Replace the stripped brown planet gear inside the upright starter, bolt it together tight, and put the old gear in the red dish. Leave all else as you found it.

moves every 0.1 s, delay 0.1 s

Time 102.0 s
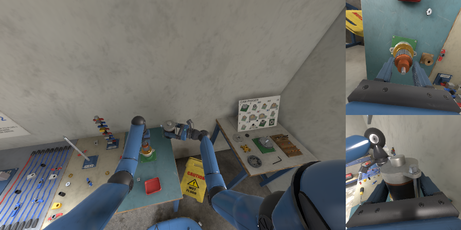C545 R490659378406510532532500595075e548654279 L449692369500600500402500481050e446638289

R500496499501500502500
hold
hold
hold
hold
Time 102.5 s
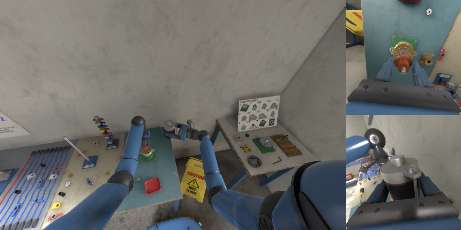C545 R490659379406509532532500595075e548654279 L449692369500600500402500481050e446638289

R500495497
R500494496 L500498497
hold
hold
hold
L500499499500500500460
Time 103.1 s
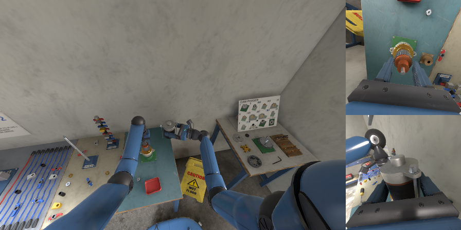C545 R489659378406509532532500595075e548654279 L449691369500600500402500481050e446638289

L500499499500500500460
L500499499500500500460
hold
hold
L500498498501500500460
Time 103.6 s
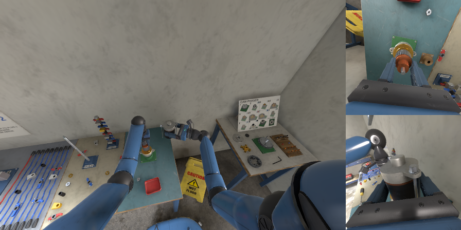C545 R490659378406509532532500595075e548654279 L449692369500600499402500481033e446638289

hold
hold
L500497499
L500490499
L500481499
L500473499
